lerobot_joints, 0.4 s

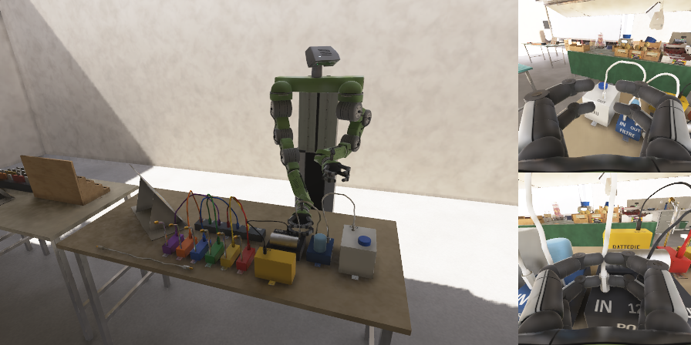R joints -31 17 33 14 37 40 39, 718 66 89, 99 11 -3, 11 -99 -1, 0, tips 18 -8 129, 18 7 130, -18 11 129, -18 -12 129. L joints -23 -68 92 71 84 59 -26, 537 209 288, 89 44 -6, 45 -90 0, 26, tips 18 21 131, 18 -21 131, -18 -21 131, -18 21 131. Torso joints 722. Base. Camera 1811 295 827, -87 -32 -38, -34 94 -3
{"right_j1.pos": -31.0, "right_j2.pos": 16.6, "right_j3.pos": 32.9, "right_j4.pos": 14.0, "right_j5.pos": 37.4, "right_j6.pos": 39.5, "right_j7.pos": 39.2, "right_grip.pos": 0, "right_thumb_x.pos": 18.3, "right_thumb_y.pos": -8.1, "right_thumb_z.pos": 128.8, "right_index_x.pos": 18.4, "right_index_y.pos": 7.0, "right_index_z.pos": 129.5, "right_middle_x.pos": -18.4, "right_middle_y.pos": 11.1, "right_middle_z.pos": 129.0, "right_ring_x.pos": -18.4, "right_ring_y.pos": -12.4, "right_ring_z.pos": 129.0, "left_j1.pos": -23.2, "left_j2.pos": -67.6, "left_j3.pos": 92.5, "left_j4.pos": 71.0, "left_j5.pos": 83.8, "left_j6.pos": 59.0, "left_j7.pos": -26.3, "left_grip.pos": 21, "left_thumb_x.pos": 18.0, "left_thumb_y.pos": 21.2, "left_thumb_z.pos": 131.0, "left_index_x.pos": 18.4, "left_index_y.pos": -21.1, "left_index_z.pos": 130.7, "left_middle_x.pos": -18.4, "left_middle_y.pos": -21.0, "left_middle_z.pos": 131.1, "left_ring_x.pos": -18.4, "left_ring_y.pos": 21.1, "left_ring_z.pos": 130.9, "t1.pos": 721.5, "forward.pos": 0.0, "left.pos": 0.0, "turn_left.pos": 0.0}

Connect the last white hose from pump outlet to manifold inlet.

{"right_j1.pos": -30.7, "right_j2.pos": 17.8, "right_j3.pos": 30.0, "right_j4.pos": 14.1, "right_j5.pos": 35.8, "right_j6.pos": 39.3, "right_j7.pos": 41.0, "right_grip.pos": 0, "right_thumb_x.pos": 18.3, "right_thumb_y.pos": 8.8, "right_thumb_z.pos": 116.2, "right_index_x.pos": 18.4, "right_index_y.pos": -18.8, "right_index_z.pos": 108.5, "right_middle_x.pos": -18.4, "right_middle_y.pos": -15.0, "right_middle_z.pos": 108.7, "right_ring_x.pos": -18.4, "right_ring_y.pos": 14.2, "right_ring_z.pos": 109.4, "left_j1.pos": -22.9, "left_j2.pos": -67.2, "left_j3.pos": 92.6, "left_j4.pos": 70.6, "left_j5.pos": 84.1, "left_j6.pos": 58.7, "left_j7.pos": -26.5, "left_grip.pos": 21, "left_thumb_x.pos": 18.0, "left_thumb_y.pos": 21.4, "left_thumb_z.pos": 131.0, "left_index_x.pos": 18.4, "left_index_y.pos": -21.2, "left_index_z.pos": 130.6, "left_middle_x.pos": -18.4, "left_middle_y.pos": -21.1, "left_middle_z.pos": 131.0, "left_ring_x.pos": -18.4, "left_ring_y.pos": 21.2, "left_ring_z.pos": 130.8, "t1.pos": 720.6, "forward.pos": 0.1, "left.pos": 0.1, "turn_left.pos": 0.0}
